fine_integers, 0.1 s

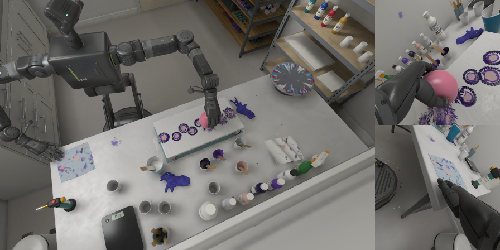R 338 -366 -13, 3 2 -100, 51 86 3, 29, tips 56 104 74, 26 143 97, 4 153 102, -17 145 98, -40 123 85. L 404 606 177, 0 0 -100, -100 1 0, 73, tips 16 -1 124, 21 -88 126, 4 -90 125, -12 -86 122, -28 -85 109. Base. Camera 890 395 1097, -46 9 -89, 19 98 0
33757,-36566,-1346,8258,30041,416,2897,5556,10412,7395,2635,14308,9727,418,15309,10192,-1736,14501,9762,-3965,12293,8519,40413,60600,17677,-22127,22281,-47,7314,1555,-65,12420,2072,-8801,12558,387,-8956,12543,-1223,-8562,12187,-2755,-8489,10910,0,0,0

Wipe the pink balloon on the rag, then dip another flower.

33349,-36769,-1752,8226,30229,-20,1431,5552,10412,7398,2626,14312,9723,611,14312,11273,-1743,14487,9779,-3963,12301,8510,40518,55499,18903,-20931,23409,-71,5786,1554,-674,12524,2072,-8496,12612,393,-8751,12537,-1291,-8389,12174,-2754,-8492,10908,-1,-6,-1
